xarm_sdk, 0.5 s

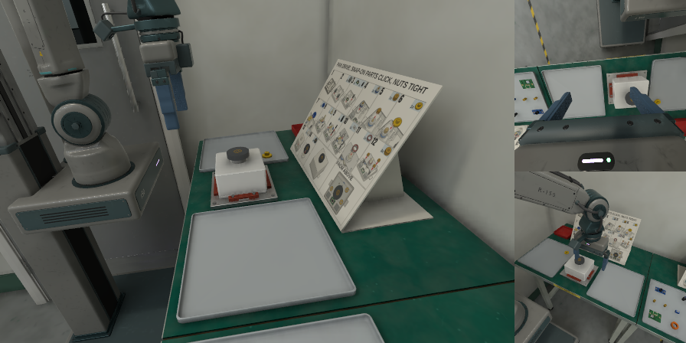R 343 -227 243, 0 0 -100, 0 100 0, 110. Base. Camera 447 -750 376, 6 88 -47, 99 -11 -9
arm.set_servo_cartesian([343.4, -226.9, 243.3, -180.0, 0.0, 180.0])
arm.set_gripper_position(850)
base.move(0.0, 0.0, 0.0)

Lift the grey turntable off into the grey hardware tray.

arm.set_servo_cartesian([404.9, -159.8, 209.7, -179.6, 0.3, 180.0])
arm.set_gripper_position(541)
base.move(0.1, 0.0, 0.0)
